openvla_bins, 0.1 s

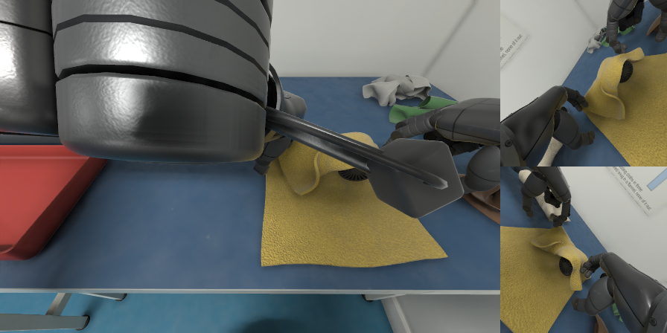R 232 4 252, 1 48 88, -39 -81 44, 50, tips 15 15 124, 23 81 125, 6 79 125, -10 41 66, -22 39 60. L 37 -21 281, -1 47 88, -50 76 -41, 49, tips 14 -15 124, 25 -78 126, 5 -79 126, -10 -41 65, -22 -39 59. Base. Head 0 20. Camera 1035, 0 -66 -75

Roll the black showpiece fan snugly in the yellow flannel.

129 130 126 124 126 122 130 128 128 128 128 128 128 128 128 128 128 128 128 128 128 128 128 130 123 123 130 134 130 129 128 129 127 128 127 128 128 127 128 128 128 128 128 128 128 128 128 128 128
